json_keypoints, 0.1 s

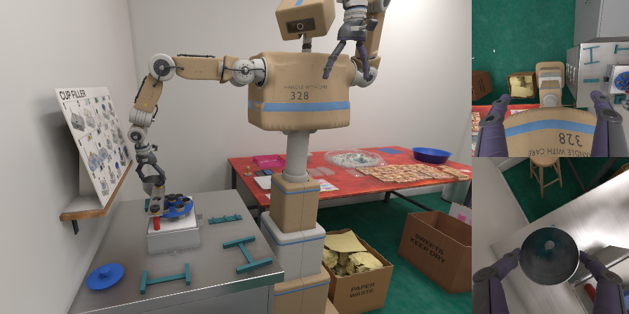R -76 -664 1000, -22 13 -97, 52 85 0, 85, tips 0 -53 146, 0 49 147. L 283 -16 1440, 0 0 -100, 0 -100 0, 126, tips 0 75 146, 0 -74 147. Base. Camera 941 -549 1409, -92 24 -30, 25 97 0
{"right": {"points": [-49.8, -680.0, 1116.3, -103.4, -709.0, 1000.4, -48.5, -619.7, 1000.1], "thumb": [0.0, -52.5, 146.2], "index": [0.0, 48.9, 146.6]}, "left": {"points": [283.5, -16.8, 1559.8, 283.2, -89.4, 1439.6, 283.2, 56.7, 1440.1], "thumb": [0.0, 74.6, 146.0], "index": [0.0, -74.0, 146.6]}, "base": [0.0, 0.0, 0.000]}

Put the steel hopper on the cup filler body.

{"right": {"points": [-42.2, -671.7, 1152.3, -94.8, -688.0, 1036.5, -38.6, -617.1, 1036.3], "thumb": [0.0, -39.6, 146.1], "index": [0.0, 29.7, 145.4]}, "left": {"points": [283.7, -15.7, 1559.8, 283.4, -88.4, 1439.6, 283.4, 57.7, 1440.0]}}
